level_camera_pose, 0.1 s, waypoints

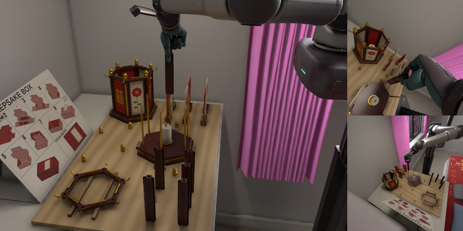R -16 356 1069, 0 100 1, 19 -1 98, 2, tips 15 34 124, 16 59 125, 7 45 63, -10 42 57, -21 39 54. Base. Camera 696, 0 48 88, 100 0 0
R496589517500600501519499598002t500500500i500500500m500500500r500500500l500500500 B500500500

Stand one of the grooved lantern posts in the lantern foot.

R496593517500600501519499598000t501507498i501492498r500499500l500501500 B499499500
